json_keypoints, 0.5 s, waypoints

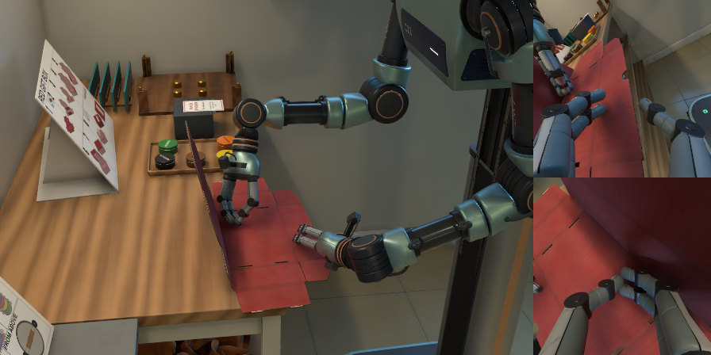R 482 -74 21, 21 52 -83, 77 -61 -19, 0, tips 0 -7 146, 12 6 147, -12 3 142. L 327 26 3, 24 -86 -44, -79 9 -60, 44, tips 0 31 145, 12 -30 147, -12 -30 147. Base. Camera 618 1152 834, -14 -86 -50, -99 16 0
{"right": {"points": [457.7, -137.1, 120.4, 474.6, -68.1, 23.2, 490.1, -80.2, 19.3], "thumb": [0.0, -6.7, 145.7], "index": [11.5, 6.3, 146.8], "middle": [-11.5, 2.9, 142.3]}, "left": {"points": [298.8, 129.8, 56.0, 301.9, 28.9, -16.3, 352.8, 23.2, 22.2], "thumb": [0.0, 31.2, 145.4], "index": [11.5, -29.9, 146.8], "middle": [-11.5, -30.1, 146.6]}, "base": [0.0, 0.0, 0.000]}

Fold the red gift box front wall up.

{"right": {"points": [452.7, -135.7, 109.7, 467.6, -66.5, 12.3, 483.0, -78.6, 8.1], "thumb": [0.0, -5.8, 145.4], "index": [11.5, 4.6, 146.7], "middle": [-11.5, 6.3, 146.5]}, "left": {"points": [320.8, 130.0, 63.3, 321.2, 29.5, -9.6, 372.7, 23.0, 27.6], "thumb": [0.0, 30.7, 145.7], "index": [11.5, -29.9, 146.9], "middle": [-11.5, -28.9, 146.1]}, "base": [-0.1, 0.1, 0.000]}
